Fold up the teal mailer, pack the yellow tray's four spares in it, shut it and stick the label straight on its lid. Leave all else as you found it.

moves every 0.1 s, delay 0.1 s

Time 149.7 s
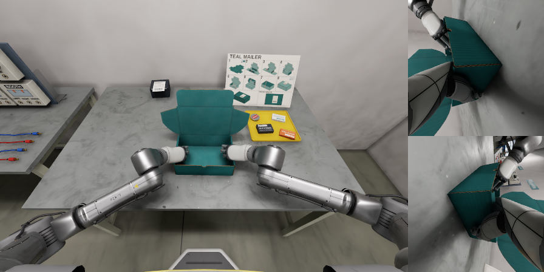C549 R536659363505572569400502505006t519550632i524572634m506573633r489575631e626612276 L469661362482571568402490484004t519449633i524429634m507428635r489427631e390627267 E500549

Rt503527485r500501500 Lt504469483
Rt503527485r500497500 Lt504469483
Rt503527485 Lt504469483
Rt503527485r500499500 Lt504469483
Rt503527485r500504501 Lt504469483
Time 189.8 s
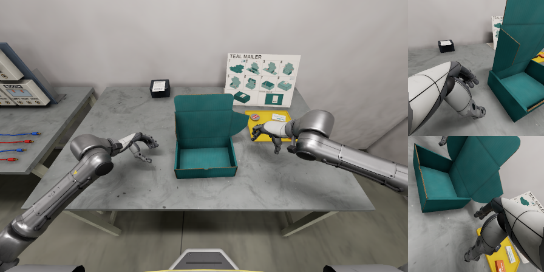C549 R569637359506600508438497579085t510500634i525600638m507602635r490544572e644587272 L446641350557582496494500400060t512487634i525411636m506411635r488411631e375619250 E500549

R526509529499517502500t501504500i501497499m500495500
R520507537499517501500t500503500m500496500
R515506544499516501500i500496500
R511505548499515502500i500501500m500499500
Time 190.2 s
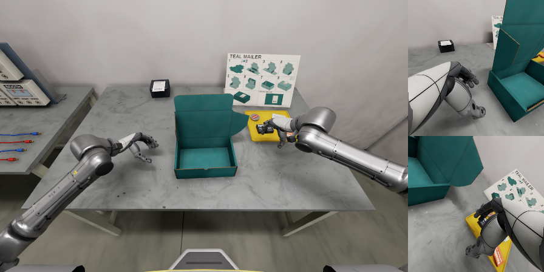C549 R579641373504600504460498592073t511507634i526597636m507595635r490544572e639592278 L446641350557582496494500400060t512487634i525411636m506411635r488411631e375619250 E500549

R509504549499515502500t500506500i500498500m500498500r500500498
R509504548499515501500t500501500i500499500m500499500r499500500
R509505547500515501500t500501500i500500499
R507510543500513501500t500497500i500498500m500501500r500500501
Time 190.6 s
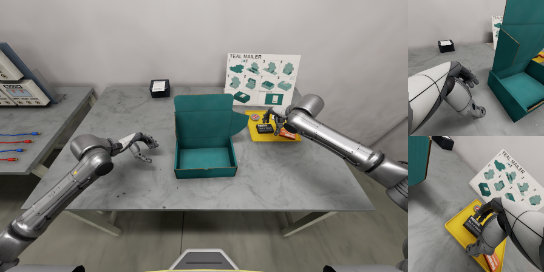C549 R584643393501600500481500598068t512510634i526596636m507593635r489544571e628596291 L447641350557582496494500400060t512487634i525411636m506411635r488411631e375619250 E500549

R506515536500511500500
R503511521501507500500i500498500
L500499499
hold
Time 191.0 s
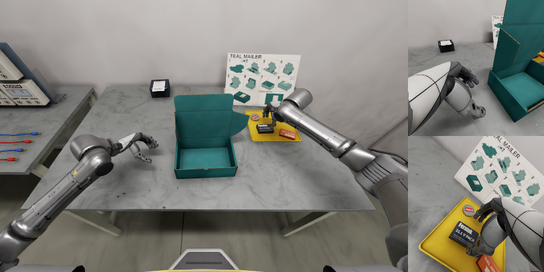C549 R586648405499600499494501600070t512508634i526594635m507594635r489544572e621598297 L447642350557582496494499400060t512487634i525411636m506411635r488411631e375619249 E500549

hold
R500512500
R501525501501499499500
R501531500
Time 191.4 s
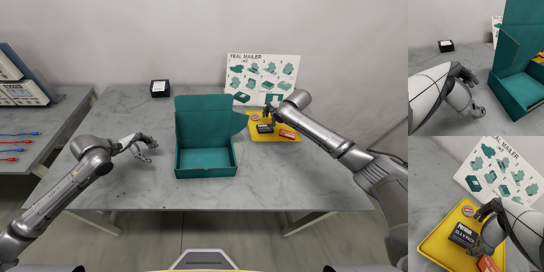C549 R586652406500600500494500600070t512508634i526594635m507594635r489544572e619601298 L446641350557582496494500400060t512487634i525411636m506411635r488411631e375619250 E500549

R501528499
R500520498
R500511498
R500505499
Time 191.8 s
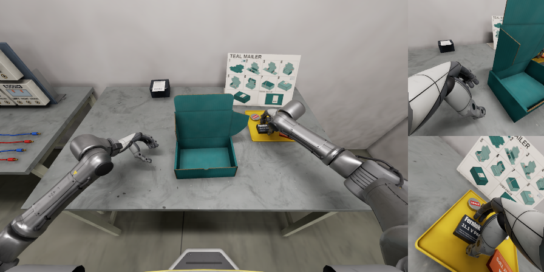C549 R587662406501600500493500600070t512508634i526594635m507594635r489544572e617604296 L447641350557582496494500400060t512487634i525411636m506411635r488411631e375619249 E500549

hold
hold
Rt500502500i500497500m500498500
Rt501505500i500494500m500495500
Rt501509500i500491500m500491500
